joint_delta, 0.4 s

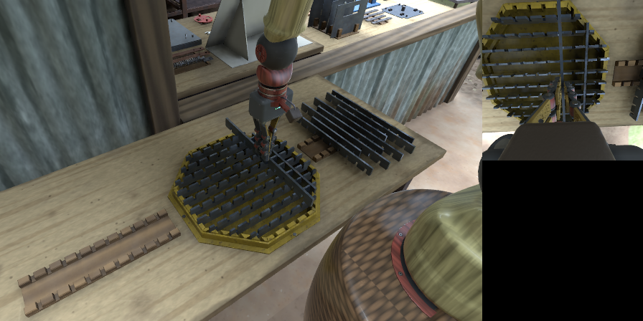R joints 0 37 5 122 -3 14 -3, 509 -5 107, 2 -2 -100, 9 -100 2, 5. Torso joints 382. Base. Camera 13 376 662, 61 -38 -69, -50 -86 3

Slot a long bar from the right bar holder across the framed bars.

R497507504498512490492495 B500500500
